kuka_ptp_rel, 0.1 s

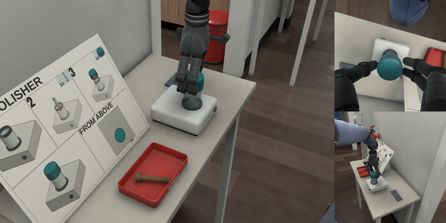R joints 136 11 -109 110 -64 39 67, 609 108 995, 0 1 -100, -54 84 1, 61, tips 0 -42 169, 15 41 170, -15 41 170. Torso joints 455. Camera -2 685 1566, 61 -48 -63, -62 -78 0

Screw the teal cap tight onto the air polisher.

PTP_REL {A1 0.71, A2 -0.10, A3 -0.88, A4 0.31, A5 1.32, A6 0.01, A7 -10.42}
GRIP(61.0)
